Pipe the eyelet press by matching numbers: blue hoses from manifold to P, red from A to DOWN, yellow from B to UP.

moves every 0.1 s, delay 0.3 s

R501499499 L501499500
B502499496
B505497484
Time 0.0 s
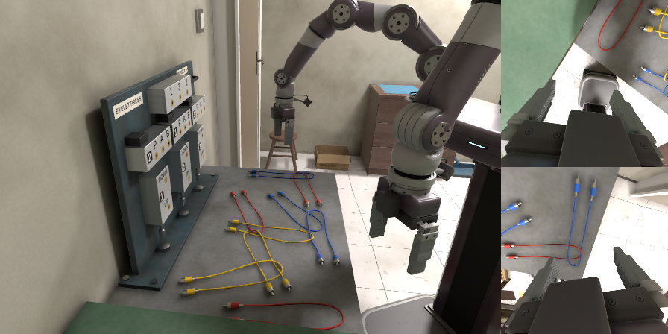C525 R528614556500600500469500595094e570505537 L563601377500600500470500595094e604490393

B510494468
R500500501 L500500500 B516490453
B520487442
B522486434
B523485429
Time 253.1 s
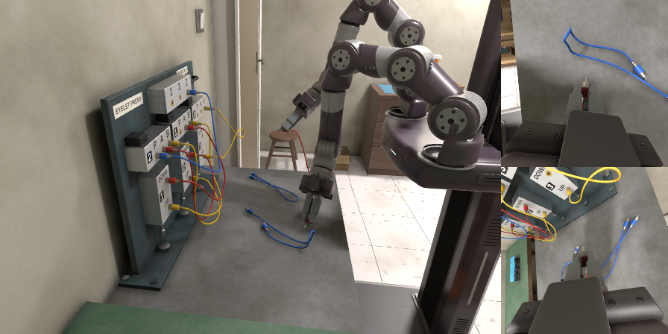C525 R525596531431565467512555583012e590494546 L540643466469577445413500549012e565530492

R444500481470500505500 L469455537520514501500
R443497490471500505500 L468455539521517503500
R443496499474501505500 L468454539520519505500
R445496505478501504500 L467454539519521507500
R455496507487501503500 L466454540518523510500
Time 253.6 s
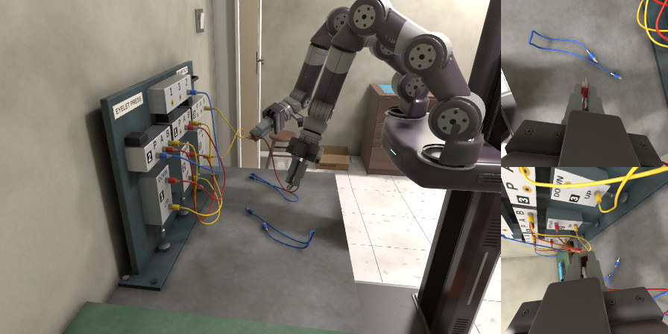C525 R496597518428537442507588548012e569514548 L527618481463589474422485561012e573504479

R468497506494501501500 L465454539516524512500
R484497503 L465453538513524514500
L462454537511523515500
L457460533509521516500
L450468528507520516500
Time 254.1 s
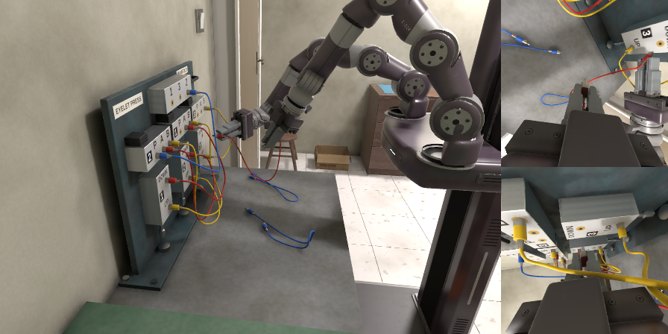C525 R470596519426514434503598518012e557535551 L509594502450584521455454576012e579494468

L444480521505517515500
L441490514503514513500
L451496508502508508500
L466498505501503504500
L483498503
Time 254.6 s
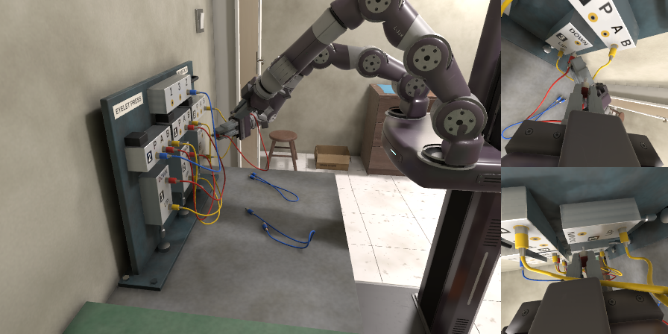C525 R469596519426514434503598517012e557536551 L485577518444565552499437578012e570499466

hold
L500499499
hold
hold
hold
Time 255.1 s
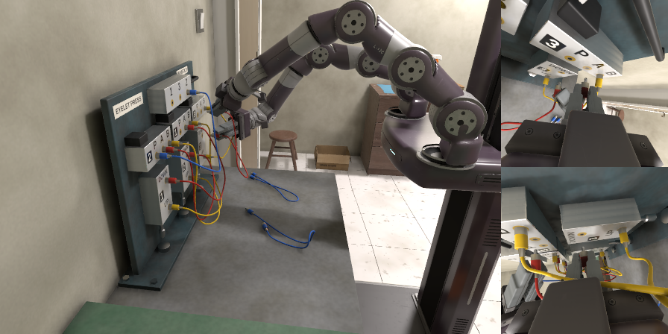C525 R469596519426514434503598517012e557536551 L469576521443559557510436576012e560509467

hold
L502499499
hold
hold
hold
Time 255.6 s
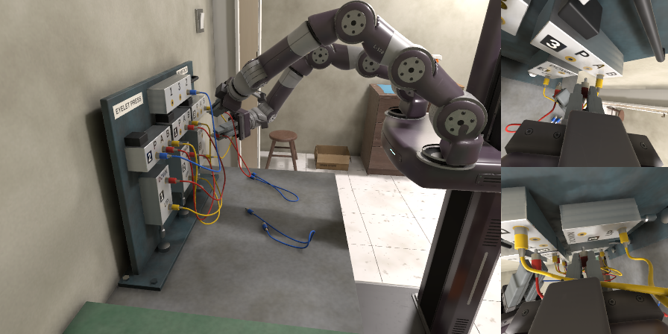C525 R469596519426514434503598517012e557536551 L469576521443559557510436576012e560509467

hold
hold
hold
hold
R494500501 L497499500
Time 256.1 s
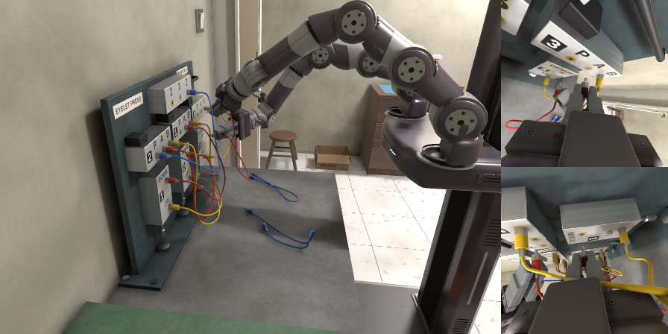C525 R469596519426514434503598517012e557536551 L469576521443560557510436576012e560509467

R488501502 L492500500
R488501502 L490500500
R492499501 L492500501
R494498501 L494498501
R494498501 L494498501
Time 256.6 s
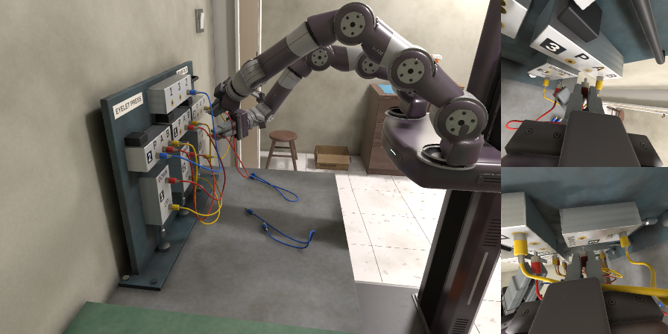C525 R466596519426514434503598517012e556538552 L467576521443560557510436577012e559510467

R493499501 L493498500
R492499501 L491499500
R490499501 L489499500
R488499502 L488499500
L488499500
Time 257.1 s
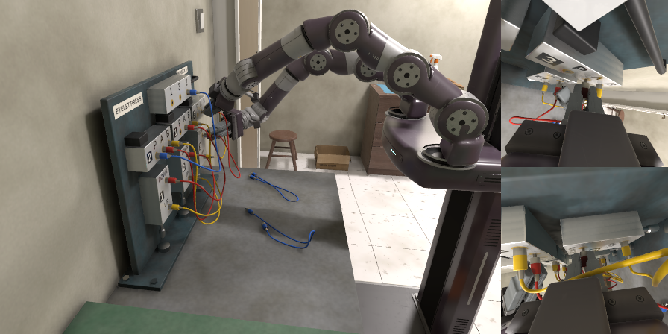C525 R463596520426514434503598517012e555542552 L464576522444560557510436577012e556514467

hold
L489500501
hold
hold
hold
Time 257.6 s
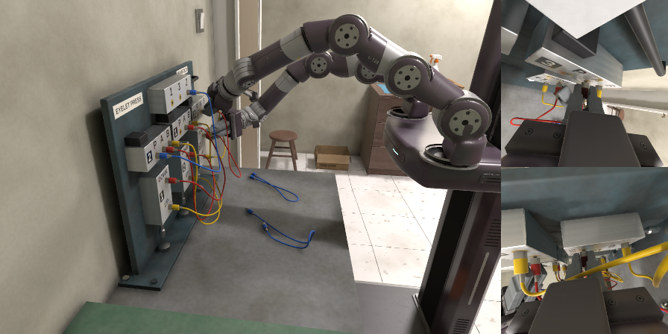C525 R462596520427514433503598517012e555544552 L463576522445561558510436577012e555516467

hold
R494499500 L495500500
R499499500 L500501500
R500499499500502501500 L501501500
R500499499500501501510 L501501500500499501510
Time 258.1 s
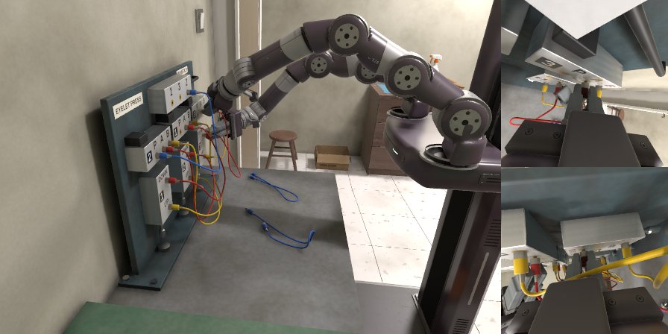C525 R462596520427514433503598517012e555544552 L463576522445561558510436577012e554516468

R499499499500501500506 L500500500500500500507
L500500500500500500500
R502499500501500500500
R505498498 L505499499
R514499492 L515503501
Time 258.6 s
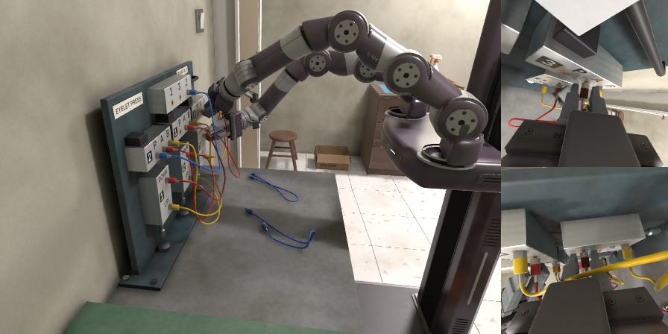C525 R461596520426513434503599517018e555542552 L463576522443559557510436576019e556514468

R522500486 L523507503
R517500489 L518504502
R507499495
hold
L501500500500500500481
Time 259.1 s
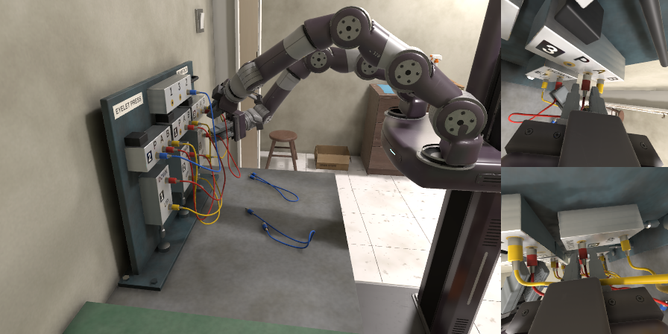C525 R466597517426514434503598518018e556538550 L468578523443559557510436576019e558511468

R501499499
hold
hold
L501498500
L496499501
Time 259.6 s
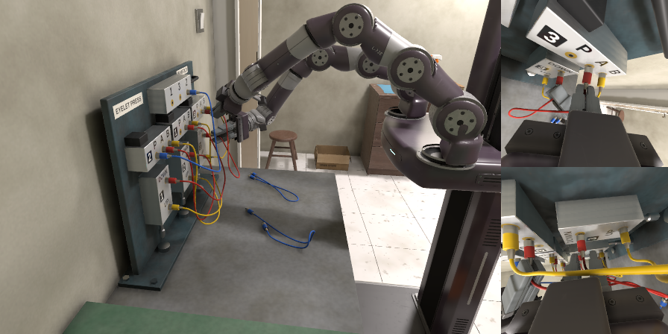C525 R468597516426514434503598518018e557537549 L469579523443559557510436576006e559510468

R501499500 L491499501
L487498501
L484498501
L486501502
L487501502
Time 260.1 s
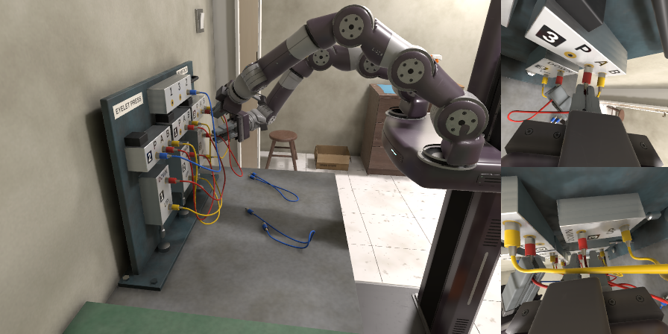C525 R469596516426514434502598518018e557537549 L469579523444560557510436576006e558512468

hold
L489500501
L495499499
L502498498
L503498498
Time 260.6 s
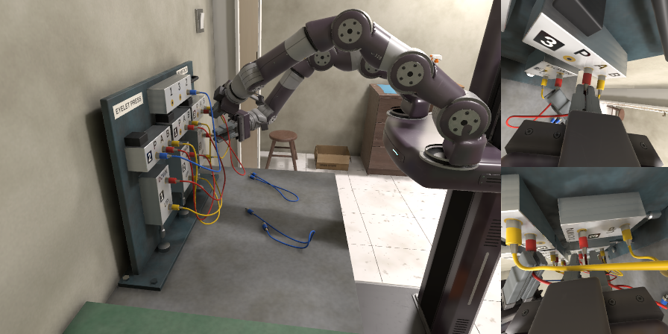C525 R469596516426514434502598518018e556538549 L468579523445560558510436576006e557514469

L503498498
hold
hold
hold
hold
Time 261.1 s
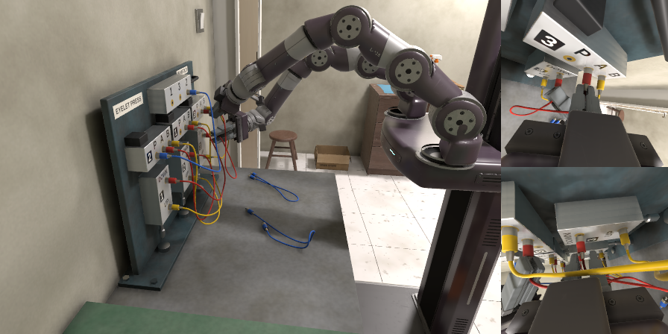C525 R467597516426514434503598518018e556537550 L468579523443559557510436576006e558511468

R502498498
R503498498
hold
R502498499
hold
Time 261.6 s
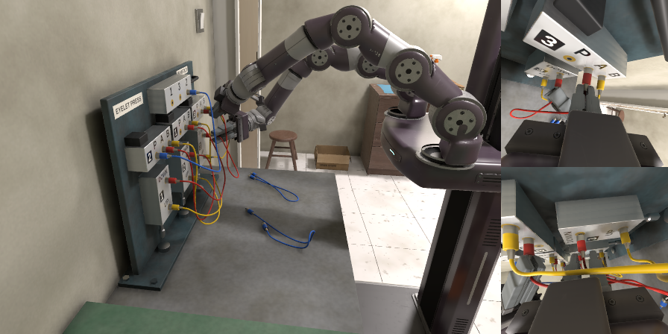C525 R468597516426514434503598518018e557537549 L468579523443559557510436576006e558511468

hold
R502499499500500500491 L503498498500500500520
R502499499500500500491
R501499499500500500490
hold
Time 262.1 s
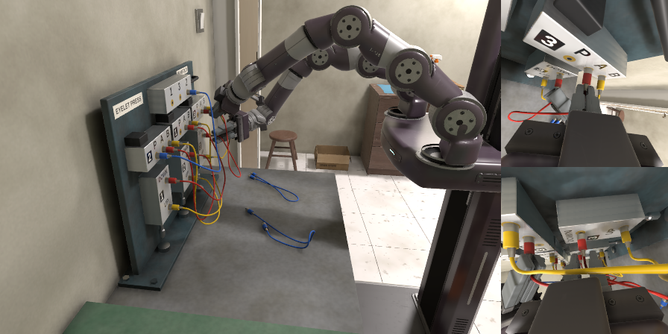C525 R468597516426514434503598518018e557537549 L468579523443559557510436576006e559511468

hold
R496499500 L501500499
R491499500
R486498501
R483498502
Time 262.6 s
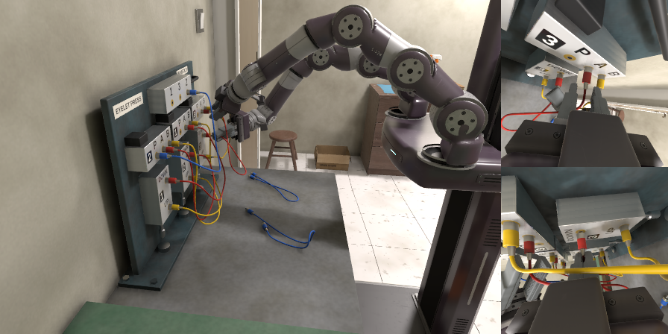C525 R468597516426514434503598518004e557537549 L468578523443559557510436576026e559511468

R485500501
R486500499
R487500499
R489499500
R495498501
